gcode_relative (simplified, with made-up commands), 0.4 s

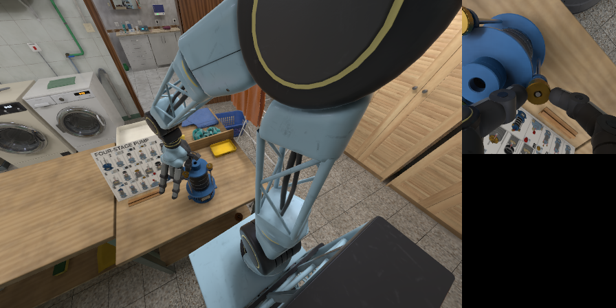R 461 133 1076, 0 -1 -100, -60 80 0, 24, tips 0 -26 176, 30 110 169, 0 21 177, -30 111 168. Base. Camera 8 163 1631, 58 -35 -73, -51 -86 0

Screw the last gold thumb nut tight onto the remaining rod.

G91 G1 X0.0 Y-0.3 Z-0.3 A0.0 B-0.2 C-35.9 S8.7
M100 (thumb) 0.0 1.5 -0.2
M100 (index) 0.0 -2.3 1.3
M100 (ring) 0.0 -2.3 1.5
